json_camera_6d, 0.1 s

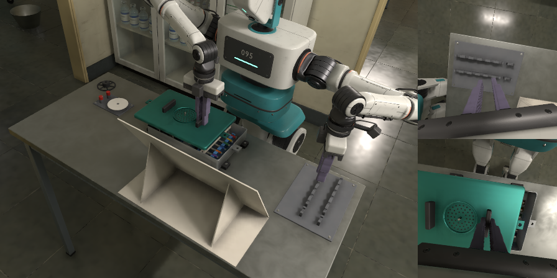R -23 -66 1244, -5 75 66, 84 39 -38, 12. L 329 101 1051, -5 75 66, -27 63 -73, 23. Base. Camera 1714, 5 -75 -66
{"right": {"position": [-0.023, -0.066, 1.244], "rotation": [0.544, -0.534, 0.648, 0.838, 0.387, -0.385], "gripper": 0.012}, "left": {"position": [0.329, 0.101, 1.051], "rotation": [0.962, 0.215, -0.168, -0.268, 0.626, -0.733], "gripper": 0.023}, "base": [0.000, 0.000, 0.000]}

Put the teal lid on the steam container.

{"right": {"position": [-0.016, -0.062, 1.241], "rotation": [0.547, -0.533, 0.645, 0.835, 0.400, -0.378], "gripper": 0.000}, "left": {"position": [0.329, 0.101, 1.051], "rotation": [0.962, 0.215, -0.168, -0.268, 0.626, -0.733], "gripper": 0.023}, "base": [0.000, 0.000, 0.000]}
